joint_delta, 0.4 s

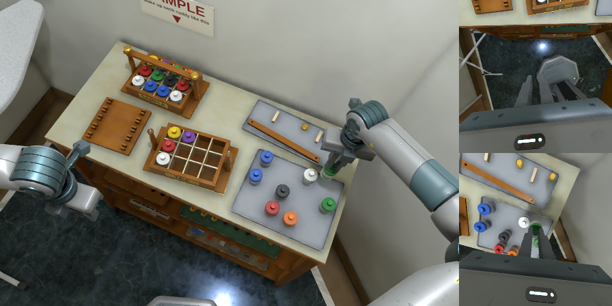R joints 113 58 -118 95 -79 80 -137, 608 -434 145, 1 0 -100, -18 -98 0, 15. L joints 111 45 -87 137 -68 91 -100, 392 179 248, 0 0 -100, -23 -97 0, 17. Torso joints 659. Base. Camera 175 -137 1087, 43 0 -90, 7 -100 3

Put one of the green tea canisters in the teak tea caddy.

R482379535464532502580486 L500500500501500500500500 B500500500
